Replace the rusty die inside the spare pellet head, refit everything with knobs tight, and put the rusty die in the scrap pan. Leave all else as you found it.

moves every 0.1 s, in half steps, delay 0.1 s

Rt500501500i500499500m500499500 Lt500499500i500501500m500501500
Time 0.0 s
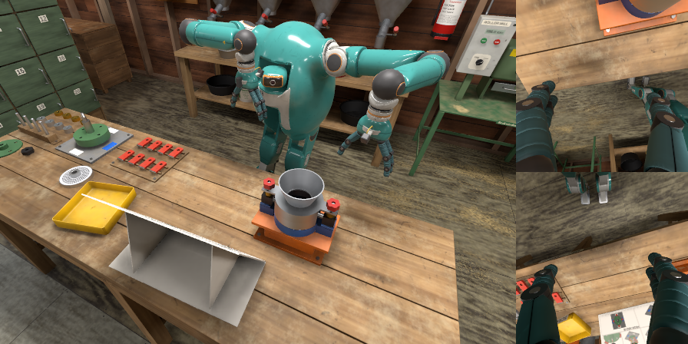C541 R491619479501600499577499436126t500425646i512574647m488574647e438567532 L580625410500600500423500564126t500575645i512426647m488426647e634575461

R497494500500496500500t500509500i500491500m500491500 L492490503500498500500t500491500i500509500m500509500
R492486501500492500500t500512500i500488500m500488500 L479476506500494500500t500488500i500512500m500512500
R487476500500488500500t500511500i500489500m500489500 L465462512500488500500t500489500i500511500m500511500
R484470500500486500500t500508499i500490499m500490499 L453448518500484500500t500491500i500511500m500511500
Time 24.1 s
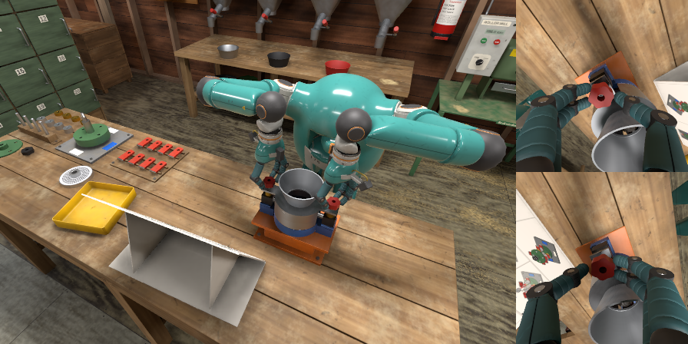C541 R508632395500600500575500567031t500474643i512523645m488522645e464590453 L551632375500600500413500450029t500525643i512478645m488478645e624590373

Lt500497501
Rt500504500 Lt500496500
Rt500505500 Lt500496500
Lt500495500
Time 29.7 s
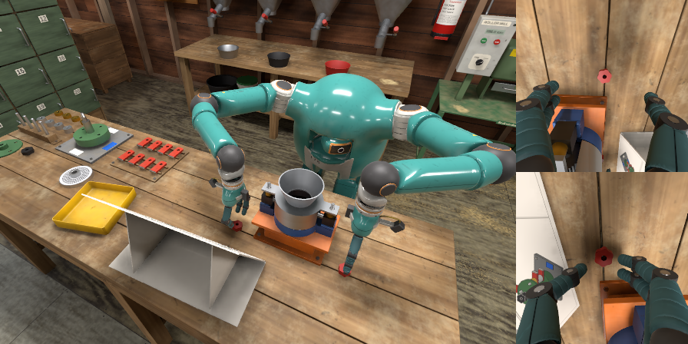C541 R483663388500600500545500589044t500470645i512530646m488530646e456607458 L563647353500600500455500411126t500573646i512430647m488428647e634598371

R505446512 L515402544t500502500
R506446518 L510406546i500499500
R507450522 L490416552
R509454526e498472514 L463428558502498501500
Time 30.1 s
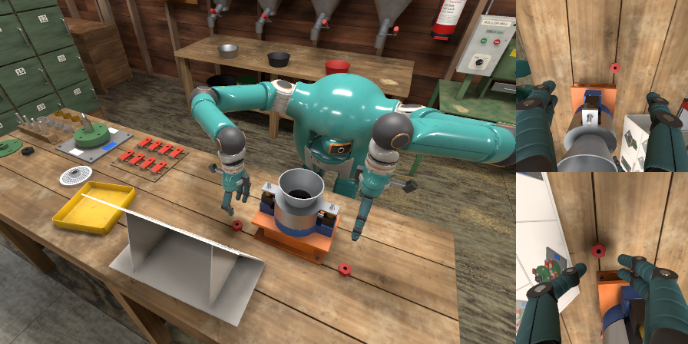C541 R484651392500600500545500589044t500469646i512530646m488530646e455602460 L565626363500600500455500411126t500575646i512426647m488426647e636588375

R509460529 L433452559
R508466531500498500500 L414478553
R508470528 L404492549
R509474526 L403498548
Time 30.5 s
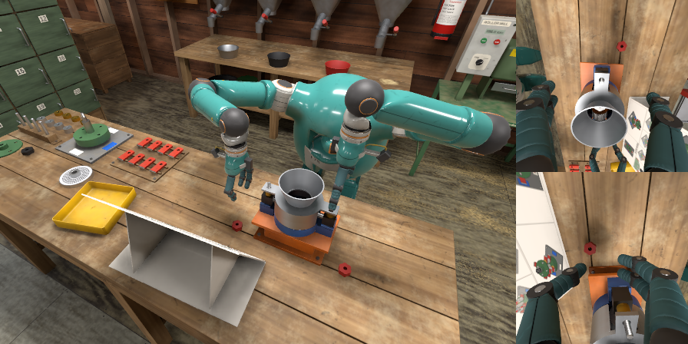C541 R486643398500600499544501590044t500469646i512530646m488530646e454597464 L550617375500600500456500410126t500575646i512426647m488426647e623581377

R507478522 L410500543500500500500
R507480519 L423506537
R507482517 L451526523
R505486515 L478544510e489512498
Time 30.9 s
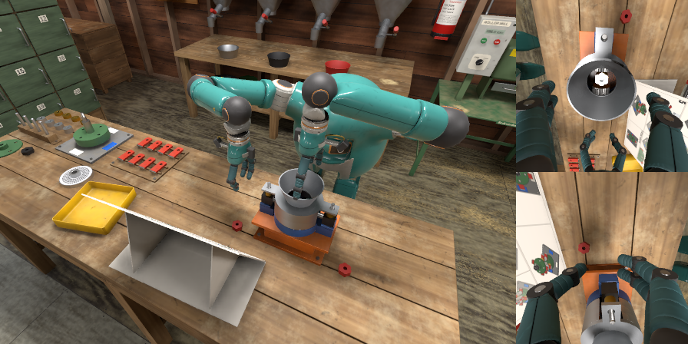C541 R488638403500600499544501590044t500469646i512530646m488530646e453594467 L531618385500600500456500410126t500575646i512426647m488426647e604580381

R504488511 L495542503
R503490508 L500530500
L500516500
L500506500
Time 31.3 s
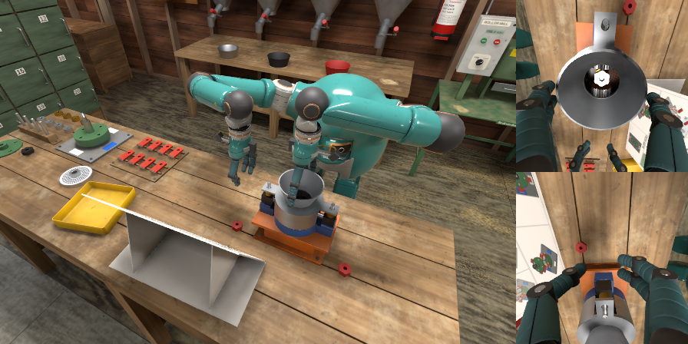C541 R488636405500600500544500590044t500469646i512530646m488530646e453593469 L530625385500600500456500410126t500575646i512426647m488426647e602583380

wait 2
Lt500496500i500505500m500504500
Lt500495500m500505500
hold
Lt500497499i500504499m500503499
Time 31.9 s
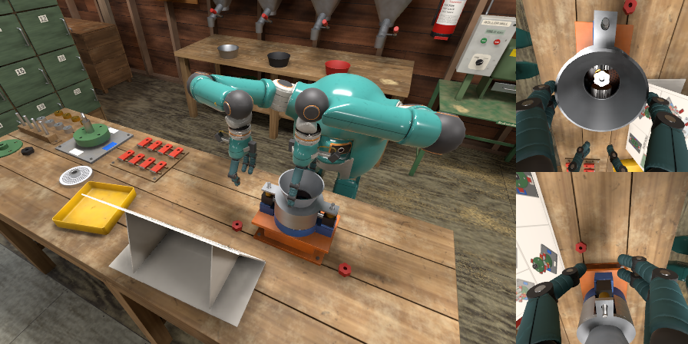C541 R488636405500600500544500590044t500469646i512530646m488530646e453593469 L530626385500600500456500410125t500572646i512430647m488430647e603583380

Lt500497500i500504500m500504500
Lt500496500i500504500m500504500
Lt500502500i500501500m500504500
Lt500500501m500499500
Lt500489503i500509502m500507502
Lt500475504i500517503m500515503
L500496500t500468503i500523503m500523503
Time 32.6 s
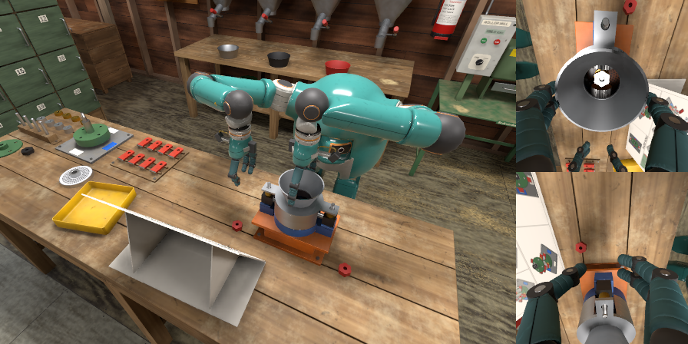C541 R489636405500600500544500590044t500469646i512530646m488530646e453593469 L530626385500600500456500410118t500569646i512434647m488434647e603583380

L500482500
L500462500i500524502m500523502
L502438501t500471502i500524503
L502420501
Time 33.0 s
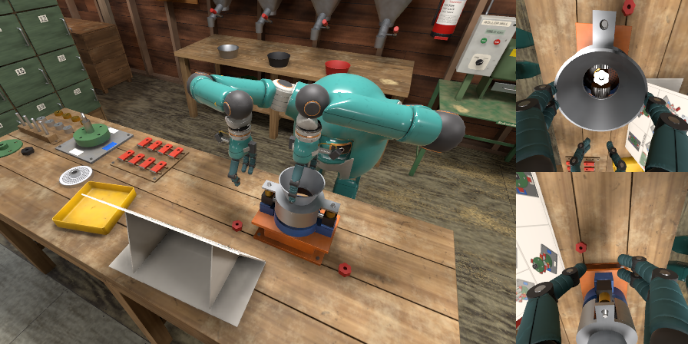C541 R488636405500600500544500590044t500469646i512530646m488530646e453593469 L530622385500600500456500410113t500566646i512436647m488436647e602581381

L503404500e489442538
L510402495500504500500e493442539
L533426483500518500500e515466516
L559462472498536499500e548486494
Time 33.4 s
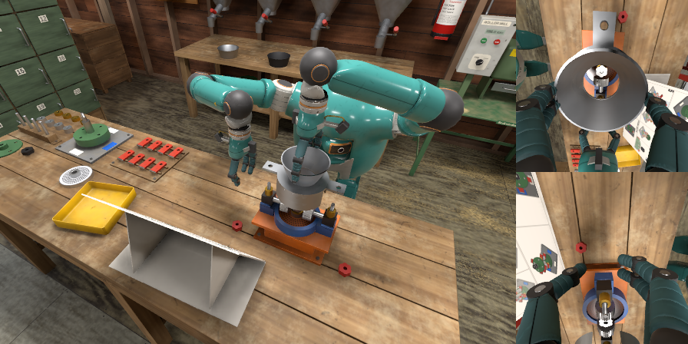C541 R488635405500600500544500590044t500469646i512530646m488530646e453593469 L531603385500600501455500411113t500566646i512436647m488437647e601571388

L581486459498550499500e573492483
L592496455500556500500e586504477
L595500455500556500500e589508479
L593500454500558500500e587506488
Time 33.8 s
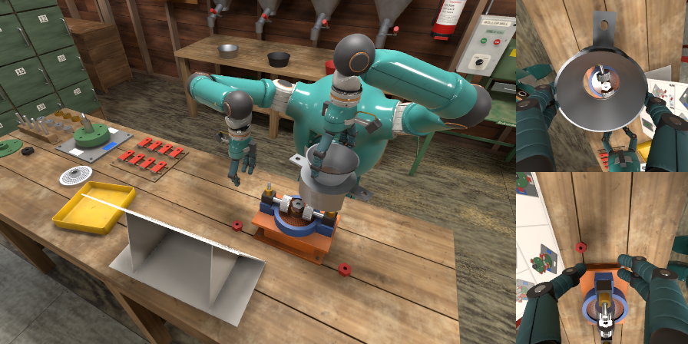C541 R489636405500600500544500590044t500469646i512530646m488530646e453593469 L547598377500600500427500432113t500566646i512436647m488437647e615570385

L593502454500558500500e582508491
L592502455498558499500e579506500
L595500455500558497500e575512502
L593498456501558498500e568518501
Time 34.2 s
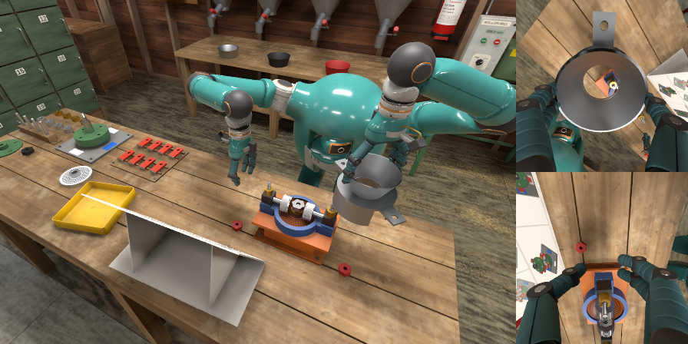C541 R488636405500600500544500590044t500469646i512530646m488530646e453593469 L568599366500600500405499470113t500566646i512436647m488437647e634571383

L590502457500558500500e567516505
L588506457498558499500e563514510
L577514463498558499500e554518507
L563526470500556500500e544520504
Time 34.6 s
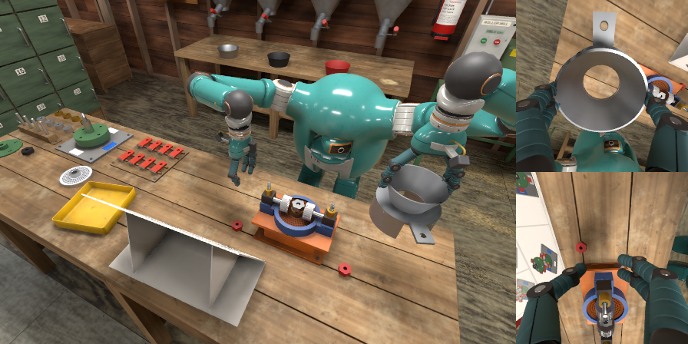C541 R489635405500600500544500590044t500469646i512530646m488530646e453593469 L589600356500600500401500514113t500566646i512436647m488437647e649575383

L556546472500540500500
L551566475500522500500
L536586483
L519596490
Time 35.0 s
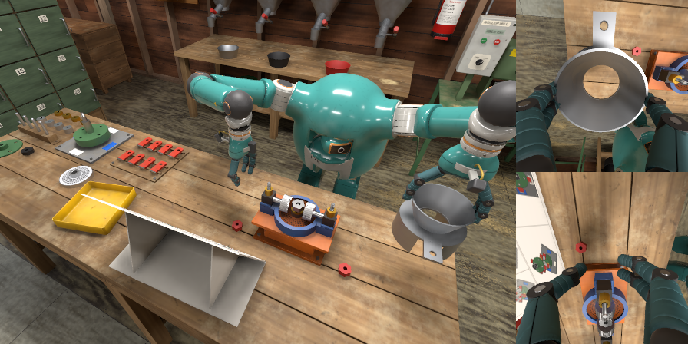C541 R488636405500600500544500590044t500469646i512530646m488530646e453593469 L601610350499600500410499543113t500566646i512436647m488437647e660582385

L508600497498500499500
L503598500
L499590502500500500500e516522500
L499580502
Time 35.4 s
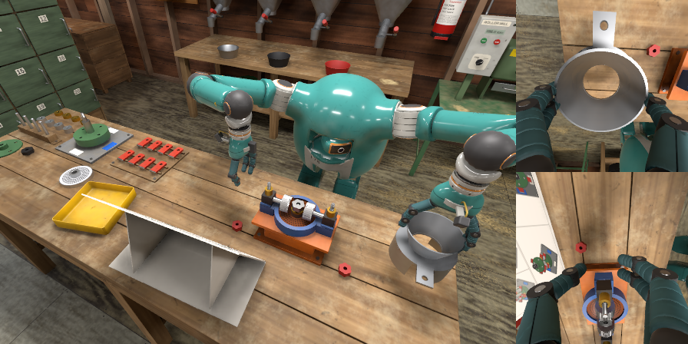C541 R488636405500600500544500590044t500469646i512530646m488530646e453593469 L604633349500600500410500544113t500566646i512436647m488437647e667589385

L500566500
L500554500
L500540500
L502526501
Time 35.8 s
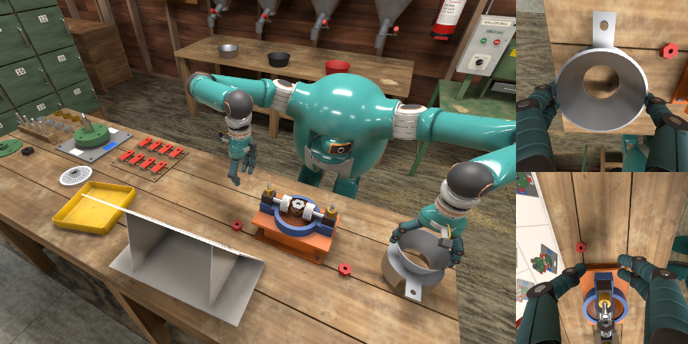C541 R488636405500600500544500590044t500469646i512530646m488530646e453593469 L604649349500600500410500544113t500566646i512436647m488437647e669593384

L500510503
L499500502
hold
hold
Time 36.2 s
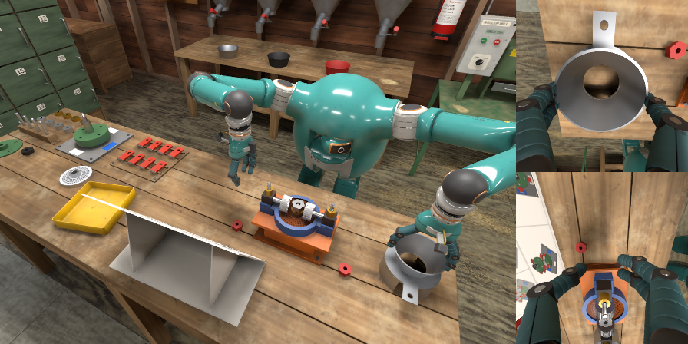C541 R489636405500600500544500590044t500469646i512530646m488530646e453593469 L604652349500600500410500544113t500566646i512436647m488437647e669594384

L500500500t500485502i500512502m500511502
L500500500500502500500t500499500i500500501m500500501
Lt500501500i500498500m500499500
L500498500t500502500i500497500m500497500
Lt500503501i500497500m500497500
L500496500t500503501i500493500m500493500
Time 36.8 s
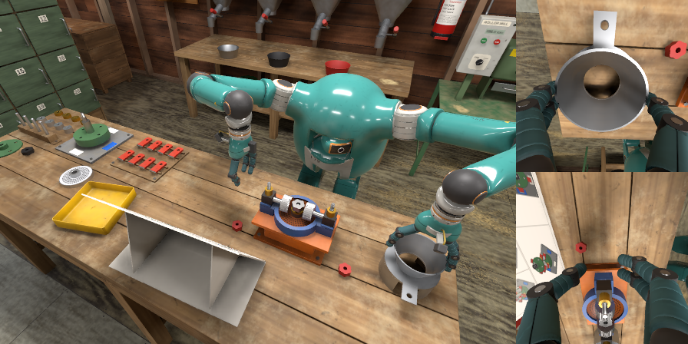C541 R488636405500600500544500590044t500469646i512530646m488530646e453593469 L604652349500600500411500545118t500569645i512433647m488434647e669595384

L500484500t500505501m500493500
L500472500t500504500
L500468500
L500472500500498500500
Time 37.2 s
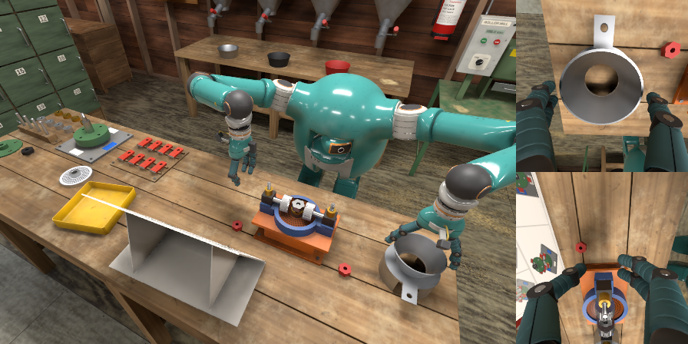C541 R489636405500600500544500590044t500469646i512530646m488530646e453593469 L604649349500600500411500545126t500575646i512426646m488426647e669594384

L500482500
hold
hold
hold
R505500497t500503499i500499500m500499500 L482496508500480500500t500491500i500509500m500508500
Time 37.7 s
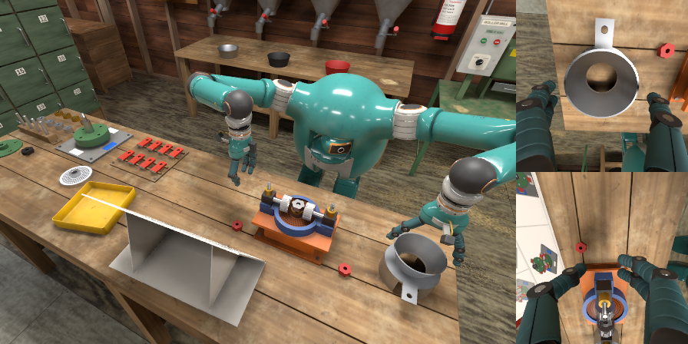C541 R488636405500600500544500590044t500469646i512530646m488530646e453593469 L604645349500600500410500544126t500576646i512426647m488426647e669593385

R512500495t500513497i500491499m500491499 L463492518500456500500t500487500i500512500m500512500
R518502492t500504499i500498500m500498500 L449488525500442500500i500511500m500511500
R520502489t500513497i500490498m500490498 L441486528500432500500t500491499i500511499m500510499e462482486
R523502488t500495502i500501501m500502501 L440486530500428500500t500493500i500511500m500511500e456478486
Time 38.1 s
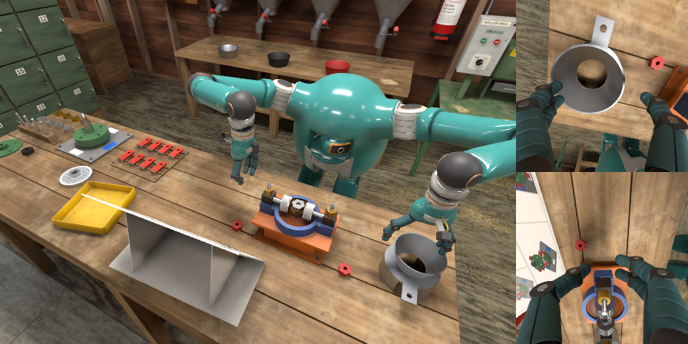C541 R491636404500600500544500590032t500477644i512526646m488525646e454593467 L597643352500600500402500518110t500564646i512437647m488437647e665592382

R527504487m500502501 L440486530502428501500t500494500i500511500m500511500
R529506485 L440486530502428501500t500494500i500512500m500512500
R532508485e517496475 L440484527500428500500t500494500i500512500m500511500
R529508485t500499500e516494479 L440484527500428500500t500493500i500512500m500511500
